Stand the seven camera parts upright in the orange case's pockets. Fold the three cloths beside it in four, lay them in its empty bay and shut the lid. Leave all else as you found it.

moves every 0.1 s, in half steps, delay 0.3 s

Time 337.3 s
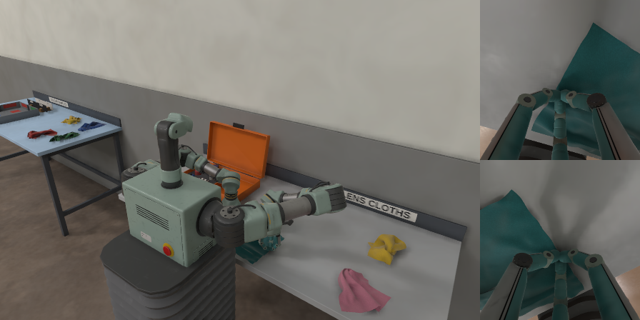C527 R535742520502600498474499403000t500492643i505503642m493506643e576651475 L491742564498600502596501526000t500508644i505498643m494497643e431665591

R506440502 L506440502t500499502i500499503
R512442502 L512444504500502500500t500495500i497502500m504502500
R513446500500504500500 L519448508498504499500t500498499i497502498m504502498
R508462499 L518462507t500493496i490505494m510506494
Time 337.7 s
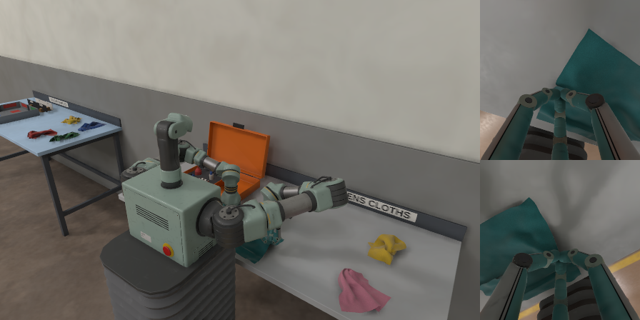C527 R535733520502600498474499403000t500492643i505503642m493506643e577645473 L492733565498600502596501527001t500509647i507496647m492496647e430659591

R504478498 L510476503500504500500t500495498i494503497m507504497
L503490500m506503497
hold
Rt500510495 Lt500496498i494503497
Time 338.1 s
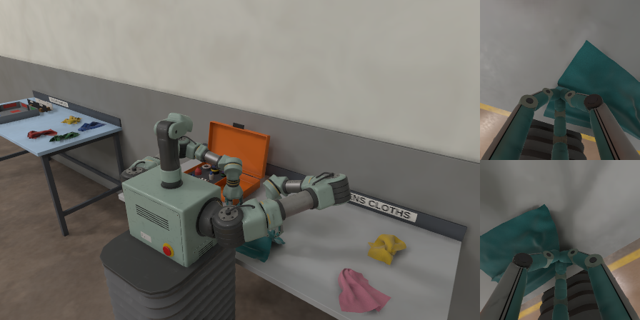C527 R537727520502600498473499404000t500492643i505503642m493506643e577641471 L495727566498600502597501525000t500508647i506497646m494497647e432654591

hold
hold
Ri488493492m514490491
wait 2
Rt500511494
Ri488492491 Lm505504497
hold
Rm514490490
